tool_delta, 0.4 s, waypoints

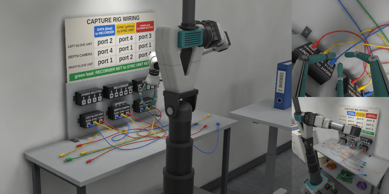R 23 730 2514, -12 98 15, -48 8 -87, 28, tips 0 -20 199, 18 10 200, -17 9 199. Base. Camera 843, 0 26 97, 100 -1 0

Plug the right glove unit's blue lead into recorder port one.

R635432476514503547501t500500500i500500499m500501500 B500500500
